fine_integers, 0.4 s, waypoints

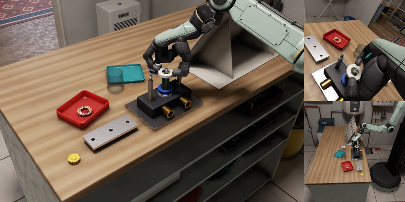R 619 27 115, -5 20 -98, 98 22 0, 22, tips 22 27 129, 23 84 130, 8 54 77, -13 52 68. Camera 208 685 628, 45 -64 -62, -81 -58 2
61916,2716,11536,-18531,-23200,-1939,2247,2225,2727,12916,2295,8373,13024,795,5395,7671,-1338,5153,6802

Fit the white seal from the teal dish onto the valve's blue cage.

61864,2769,7404,-18546,-23212,-1952,732,2254,3175,12784,2370,7910,12910,794,5398,7663,-1335,5116,6834
